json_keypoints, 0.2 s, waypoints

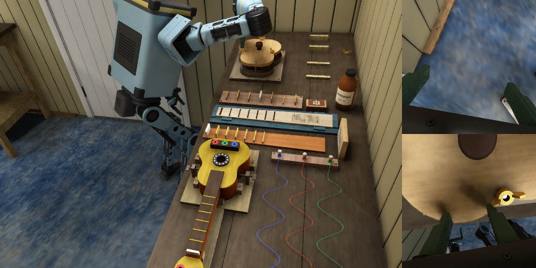R 411 -237 998, 0 0 -100, -72 -69 0, 51. L 260 272 361, 38 -36 -85, -70 -72 -1, 110. Base. Camera -680 -1447 1825, 40 63 -66, 79 -60 -10
{"right": {"points": [411.2, -236.8, 1118.1, 436.8, -212.7, 997.9, 385.3, -261.9, 998.2]}, "left": {"points": [213.5, 315.4, 463.0, 214.3, 225.6, 360.2, 304.9, 318.9, 361.6]}, "base": [0.0, 0.0, 0.000]}

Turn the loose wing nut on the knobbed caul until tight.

{"right": {"points": [419.6, -244.9, 1118.1, 444.6, -220.0, 997.9, 394.4, -270.7, 998.2]}, "left": {"points": [213.6, 315.1, 463.2, 214.3, 225.3, 360.5, 304.9, 318.5, 361.9]}}
